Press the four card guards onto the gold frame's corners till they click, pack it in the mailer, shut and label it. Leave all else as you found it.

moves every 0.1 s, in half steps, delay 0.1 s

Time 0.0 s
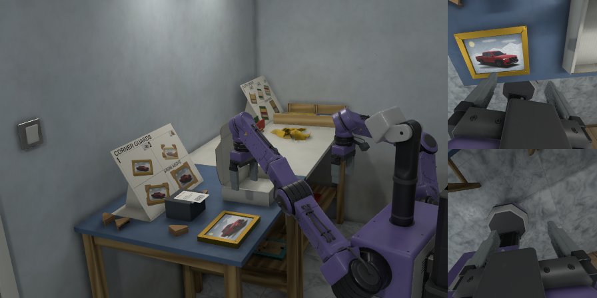C518 R602661634500600500567500575094e678639648 L511655618500600500566500575094e546640553

hold
R500498500 L500498500
R500492500e500494500 L500492500e500494500
R500486500e500486500 L500486500e500484500
R500476500e500476500 L500476500e500474500
R500470500e500468500 L500468500e500468500
R500460500e500460500 L500460500e500460500
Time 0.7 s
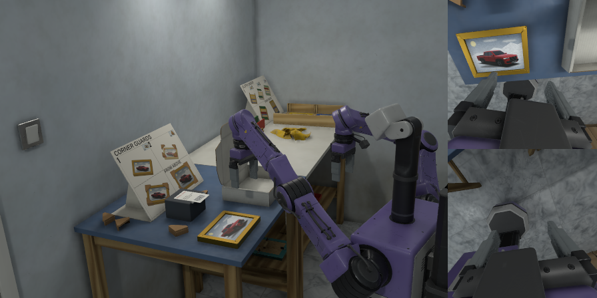C518 R602658634500600500567500575094e678636648 L511653618500600500566500575094e546638552

R501452498e500454500 L500452500e500454500
R501444498e498446499 L498446499e500450500
R501438498e500440497 L500438500e502446501
R500432500e499436494 L500432500e502444501
R500434500e498438496 L500434500e502444501
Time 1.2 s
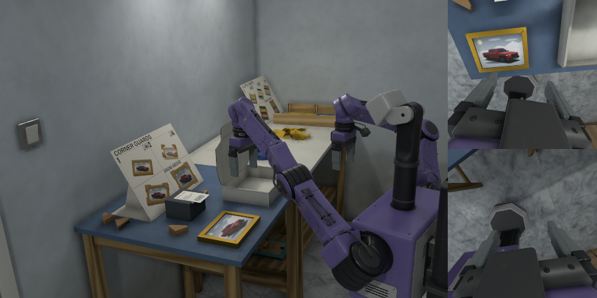C518 R602646634500600500567500575094e678626647 L511641618500600500566500575094e546628553

R498438499e500440497 L499436502e500444500
R498444499e500444500 L499442502e500444500
R500444500e500444500 L499442502e500444500
R500444500e500446500 L499442502e500444500
R500444500e500444500 L499442502e500444500
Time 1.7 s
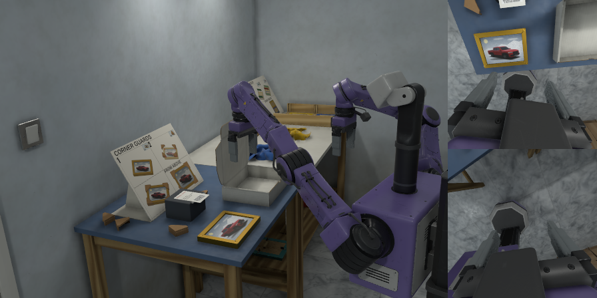C518 R602633634500600500567500575094e678613647 L511628618499600501566500575094e546615553

R500444500e500444500 L499444502e501442498
R500444500e500444500 L499444502e501442498
R500442500e500444500 L499442502e501442498
R501442498e500442500 L499440502e500444500
R501442498e501442498 L499440502e500444500
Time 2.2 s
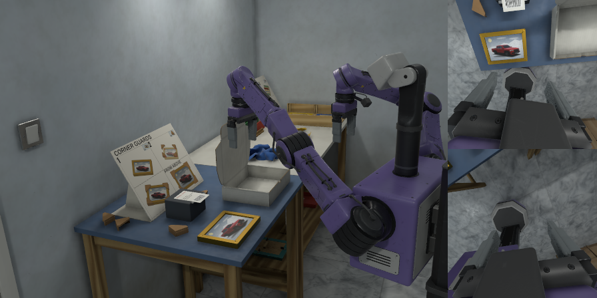C518 R602621634500600500567500575094e678600647 L511616618499600501566500575094e546603553

R501444498e500444500 L499442502e500444500
R500444500e500444500 L499442502e500444500
R500444500e500444500 L499442502e500444500
R500442500e498442499 L499442502e501442498
R498442499e498442499 L500442500e501442498
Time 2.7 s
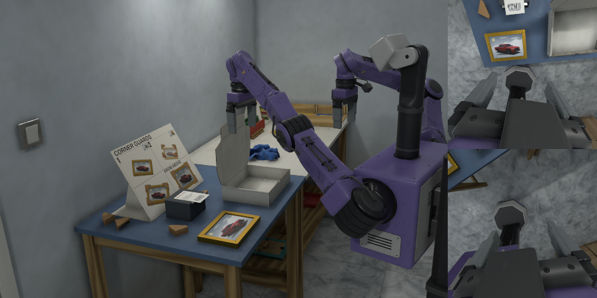C518 R602608634500600500567500575094e678588647 L511603618499600501566500575094e546590553

R498442499e498442499 L500440500e501442498
R500442500e500444500 L499440502e500444500
R500444500e500444500 L499442502e500444500
R500442500e500444500 L499442502e500444500
R500444500e500444500 L499442502e500444500
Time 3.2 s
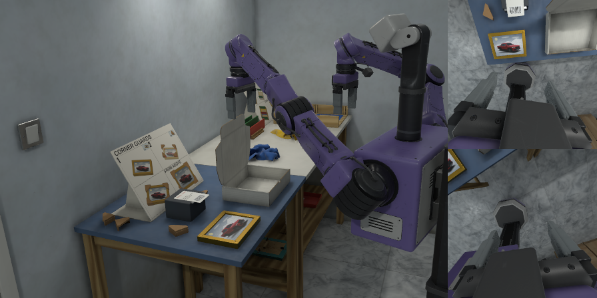C518 R602596634500600500567500575094e678575647 L511590618499600501566500575094e546578553

R500442500e500444500 L499442502e501442498
R501442498e501444498 L499442502e501442498
R501444498e500444500 L499442502e501442498
R500444500e500444500 L499442502e500444500
R500442500e498442499 L499440502e500444500
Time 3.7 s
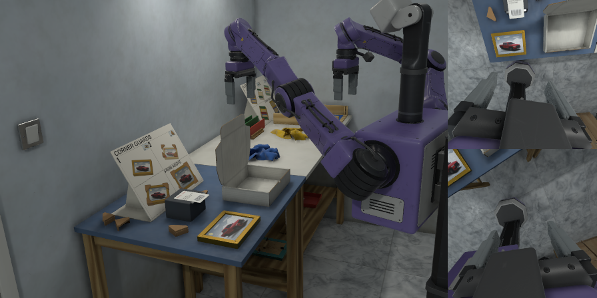C518 R602583634500600500567500575094e678563647 L511578618499600501566500575094e546565553

R500440500e500442497 L499442502e500444500
R500442500e500442500 L500442500e500442500
R500448500e500446500 L500446500e500444500
R500454500e500450503 L500452500e498444499
R500462500e500458503 L499460502e498450499
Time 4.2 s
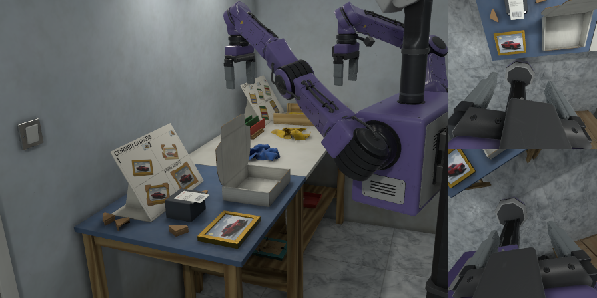C518 R602571634500600500567500575094e678550647 L511566618500600501566500575094e546553553

R500468500e500468503 L499470502e500460497
R500478500e500478500 L500478500e500474500
R500486500e500486500 L500486500e500486500
hold
hold
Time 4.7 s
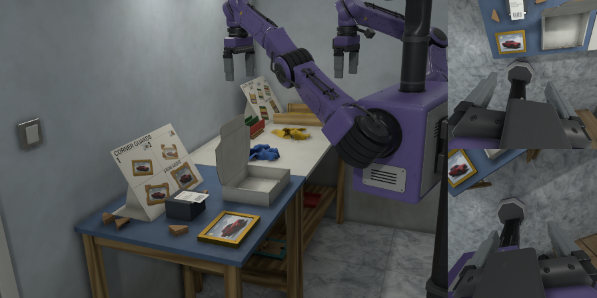C518 R602566634500600500567500575094e678544648 L511560618500600500566500575094e546545553

hold
hold
B503500500
B511500498
B524500496
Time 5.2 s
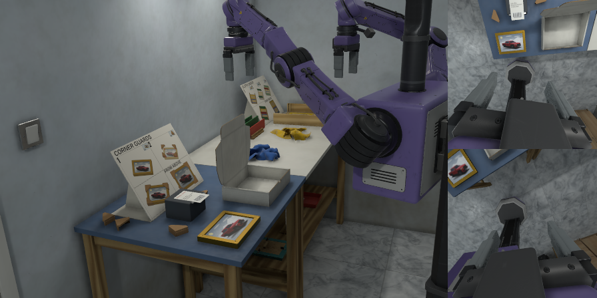C518 R602565634500600500567500575094e678543648 L511560618500600500566500575094e546545553

B537500493
B548500491
B556499490
B563499489
R500500500 B567499489
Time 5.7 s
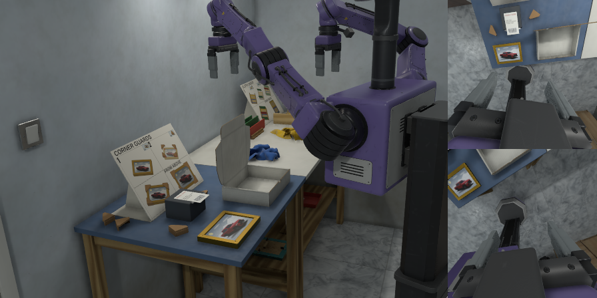C518 R588566651500600500569500573094e666543660 L496560638500600500569500573094e531545568

B567499490
B565499489
B561499490
B554500492
B544500494
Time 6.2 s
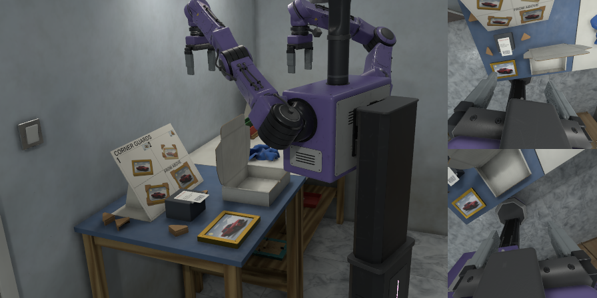C518 R568566675500600500572500570094e647543681 L476561666500600500571500570094e508545595

B533500494
B521500495
hold
hold
hold
